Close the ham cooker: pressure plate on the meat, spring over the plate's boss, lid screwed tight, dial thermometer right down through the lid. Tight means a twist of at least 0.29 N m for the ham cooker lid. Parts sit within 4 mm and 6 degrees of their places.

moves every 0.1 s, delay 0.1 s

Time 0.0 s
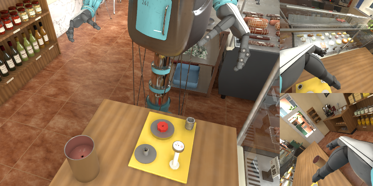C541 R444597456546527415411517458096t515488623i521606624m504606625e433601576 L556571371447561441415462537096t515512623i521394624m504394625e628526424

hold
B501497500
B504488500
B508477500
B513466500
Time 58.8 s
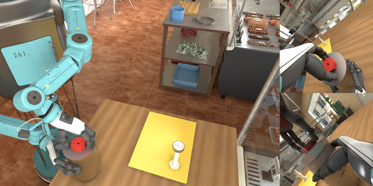C541 R447669356600503502502500400096t515489623i521605624m504603626e333652396 L449650355500600500400500498060t516491625i524417626m506416625e446597425

Lt500498500i500503500m501503500
Lt500496500i500505500m501505500
L501500500m500505500
Lt499496500i500505500m500505500
Lt499496500i500505500m500505500
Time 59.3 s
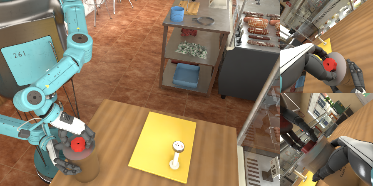C541 R447669356600503502502500400096t515489623i521605624m504603626e333652396 L449650355500600500400500498052t516488625i524421626m506421626e446597425

Lt500496500i500506500m500505500
Lt500496500i500500499m500500499
Lt500494499i499503499m500503499
Lt501482497i499509499m500509498
Lt502473493i498515497m499515496
L500500500500501500500t502471493i498516497m499516496e502496500
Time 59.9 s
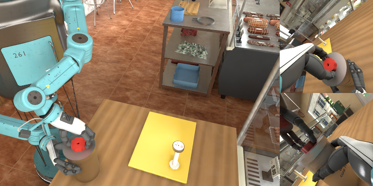C541 R447669356600503502502500400096t515489623i521605624m504603626e333652396 L449650355500600500400500498045t515483625i524424625m506423625e446597425

L500500500500510500500t503470492i498518496m500517495
L500500500500522500500m500517495
L500500500500537500500
L500500500500547500500t502470492
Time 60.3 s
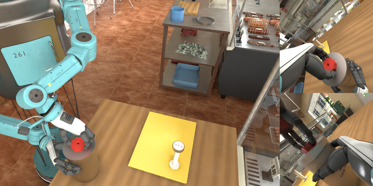C541 R447669356600503502502500400096t515489623i521605624m504603626e333652396 L449650355500600500401500514044t515483624i524425625m506424625e452597427

L500500500500551501500e547496527
L500500500500552501500
L500500500500553500500
L501500500500552500500e528496525
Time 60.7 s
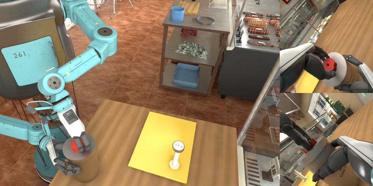C541 R447669356600503502502500400096t515489623i521605624m504603626e332652396 L449650355500600500443500582044t516483625i524425625m506424625e474596440

L501500500500549501500
L501500500500546501500e513493512
L501500500500543501500
L501500500500540501500
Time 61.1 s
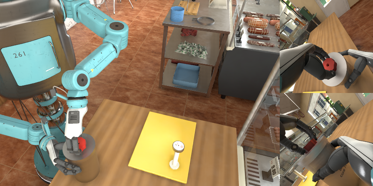C541 R447669356600503502502500400096t515489623i521605624m504603626e333652396 L449650355501600501510499599044t516483625i524425625m506424625e480594446

L501500499500539501500
L502500499500540500500
L502500499500541500500t500469492
L501500499500539501500
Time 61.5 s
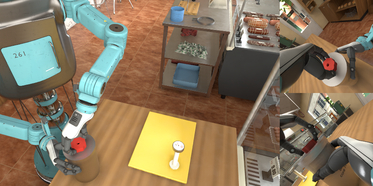C541 R447669356600503502502500400096t515489623i521605624m504603626e333652396 L449650355501600500558499582044t517483625i524425625m506425625e477597443

L500500499500534501500
L500501500500524500500
L500500500501512500500
L500500500501503500500t498469492m500515496
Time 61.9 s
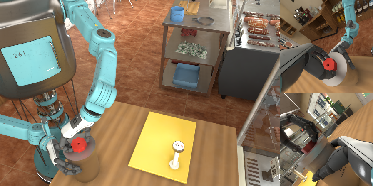C541 R447669355600503502502500400096t515489623i521605624m504603626e333652396 L449650355500600500590500543044t517483625i524425625m506425625e462596432

hold
hold
Lt499475494i498513497m501512496
L500499499t500490499i499505500m500505499
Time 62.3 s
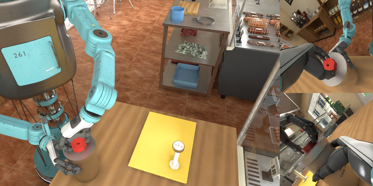C541 R447669355600503502502500400096t515489623i521605624m504603626e333652396 L449650356500600500591500542044t516483625i524425625m506424625e462596432

L501498499t500501500i500499500m499500500
L501498499500498500500t500501500i500499500m499499500
L501498499500488500500t500501500i500499500m500498500
L501499500501477500500t500502500i500498500m500498500e530503522
L501500501501467500500t500505500i500495500m500495500
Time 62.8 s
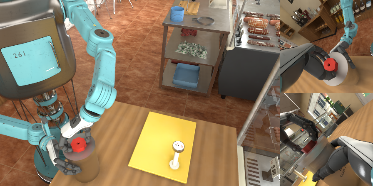C541 R447669356600503502502500400096t515489623i521605624m504603626e333652396 L449650355500600500585500553049t516486625i525423626m505423626e469597436

L500501501500460500500t500506500i499492500m501494500
L499500501499458501500t499504500
L498500501499459501500i499497500
L498500500500460501500t499500500i500501500e506502507
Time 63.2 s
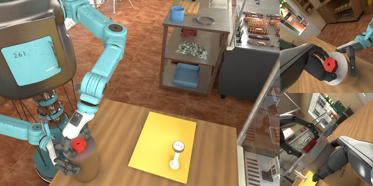C541 R447669356600503502502500400096t515489623i521605624m504603626e333652396 L450650355501600500550499587060t516491625i524416626m506417626e478595444

L498501500500457501500i500501500e497518502
L500501500500451501500
L501500499500447500500
L501500498500445500500
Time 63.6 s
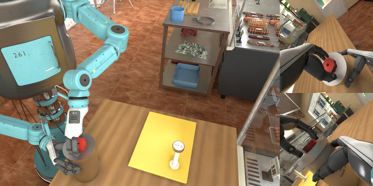C541 R447669356600503502502500400096t515489623i521605624m504603626e333652396 L449650356499600501479499598060t515491625i524416626m506417626e476599444

L500500499500444499500
L500500500500443499500e460499469
L499501501501444499500e455491468
L500501500501447499500e450489469
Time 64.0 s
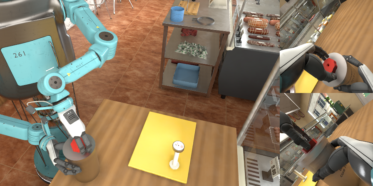C541 R447669356600503502502500400096t515489623i521605624m504603626e333652396 L449650355499600499414499551060t515491625i524416626m506417626e461599432

L500500500501452499500e447486473
L500500501501461500500
L500499501500472500500
L499500502501486500500
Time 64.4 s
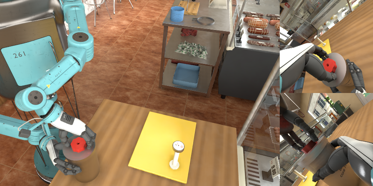C541 R447669356600503502502500400096t515489623i521605624m504603626e333652396 L449650355499600499401499490060t515491625i524416626m506417626e441595423

hold
hold
hold
Lt500497500i500504500m500505500
L501501500t500496500
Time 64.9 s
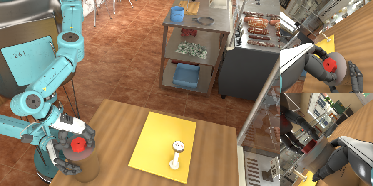C541 R447669356600503502502500400096t515489623i521605624m504603626e333652396 L449650355499600500402499483060t515491625i524416626m506417626e439595422

Li500504500m500506500
L501500500t500496500i500505500m500506500
Lt500496500i500505500m500506500
Lt500496500i500505500m500501500
